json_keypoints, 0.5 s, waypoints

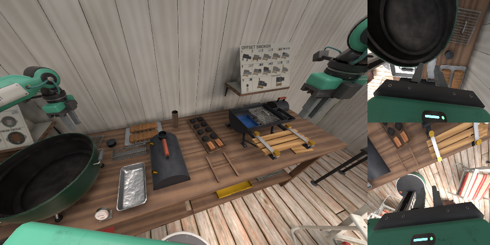R 481 -343 445, 0 -1 -100, 17 -98 1, 18. L 498 550 301, -8 -2 -100, 96 25 -9, 30. Base. Head 6 41. Camera 136 12 675, 75 8 -66, 10 -99 0
{"right": {"points": [481.0, -341.9, 564.9, 477.8, -324.5, 444.7, 484.5, -362.3, 445.2]}, "left": {"points": [508.2, 552.9, 420.1, 522.0, 556.3, 298.4, 474.2, 543.8, 302.8]}, "base": [0.0, 0.0, 0.000], "head": [0.103, 0.715]}

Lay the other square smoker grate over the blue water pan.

{"right": {"points": [481.7, -343.1, 564.3, 478.5, -325.5, 444.1, 485.1, -363.3, 444.6]}, "left": {"points": [509.0, 551.6, 420.3, 522.7, 555.4, 298.6, 474.8, 542.9, 303.0]}, "base": [-22.7, 32.5, 0.030], "head": [0.102, 0.716]}
